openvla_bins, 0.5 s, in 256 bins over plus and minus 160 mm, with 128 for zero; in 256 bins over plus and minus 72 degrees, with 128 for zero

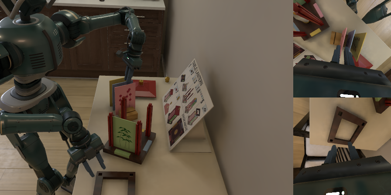R -176 256 961, 31 85 44, 78 -49 39, 36. L -92 -91 1315, -25 86 44, -47 -51 72, 13. Base. Camera 895, 5 -82 -57

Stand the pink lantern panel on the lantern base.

128 128 128 128 128 128 84 119 153 141 127 128 127 31 128 128 128
